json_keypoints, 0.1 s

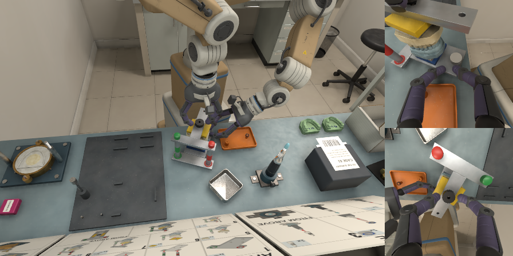R 305 -153 129, 0 0 -100, -30 -95 0, 34, tips 0 -25 145, 0 25 146. L 283 -86 26, -22 -73 -64, -96 29 0, 12, tips 0 15 146, 0 -14 147. Base. Camera 677 -377 630, -55 30 -78, 44 90 4
{"right": {"points": [304.9, -152.3, 248.7, 313.1, -127.3, 128.6, 297.1, -178.5, 128.8], "thumb": [0.0, -25.3, 145.5], "index": [0.0, 25.0, 146.4]}, "left": {"points": [309.7, 1.8, 102.9, 267.8, -81.6, 25.8, 298.3, -90.8, 25.7], "thumb": [0.0, 14.8, 146.0], "index": [0.0, -13.6, 146.7]}, "base": [0.0, 0.0, 0.000]}

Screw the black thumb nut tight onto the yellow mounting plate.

{"right": {"points": [305.2, -152.5, 248.7, 300.2, -126.7, 128.5, 310.7, -179.5, 128.8], "thumb": [0.0, -25.4, 145.5], "index": [0.0, 24.4, 146.3]}, "left": {"points": [308.2, 1.9, 97.6, 268.0, -81.0, 19.2, 297.6, -89.7, 19.3], "thumb": [0.0, 13.1, 146.1], "index": [0.0, -14.7, 147.7]}, "base": [0.0, -0.2, 0.000]}
